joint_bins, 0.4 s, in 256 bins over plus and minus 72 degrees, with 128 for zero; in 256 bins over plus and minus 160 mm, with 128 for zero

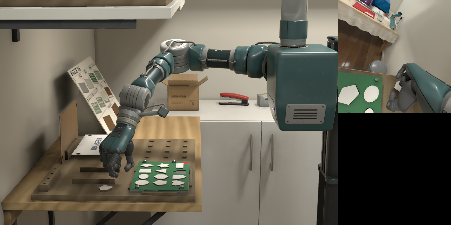R joints 93 20 -105 95 82 -40 17, 526 126 57, -1 -1 -100, 45 89 -1, 24, tips 17 20 106, 16 74 108, 7 44 74, -10 40 66, -21 39 60. Torso joints 713. Base. Camera 332 1579 571, 4 -97 -23, -100 -4 -1

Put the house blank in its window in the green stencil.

126 119 131 126 91 100 203 63 128 128 128 128 128 128 128 128 128 128 128 128 128 128 128 129 128 128 128
